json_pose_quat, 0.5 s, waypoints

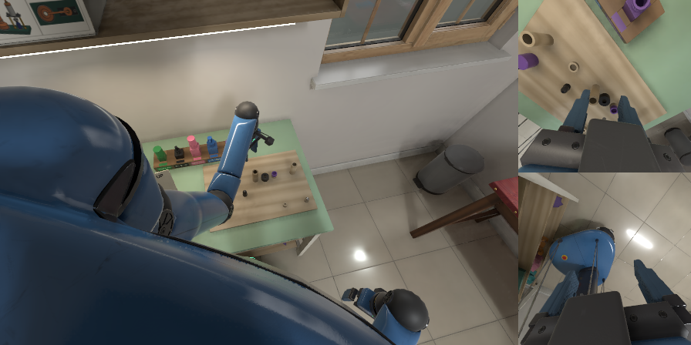R 230 -235 131, 0 0 -100, -8 -100 0, 94. L 526 334 151, -1 0 -100, 99 -15 -1, 48. Base. Head 30 59. Camera 89 34 891, 44 26 -86, 50 -87 0
{"right": {"position": [0.230, -0.235, 0.131], "rotation": [0.002, 0.999, -0.042, -0.001], "gripper": 0.094}, "left": {"position": [0.526, 0.334, 0.151], "rotation": [0.004, -0.757, -0.654, 0.002], "gripper": 0.048}, "base": [0.000, 0.000, 0.000], "head": [0.525, 1.036]}

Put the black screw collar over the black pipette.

{"left": {"position": [0.527, 0.260, 0.080], "rotation": [0.000, -0.644, -0.765, 0.005]}}
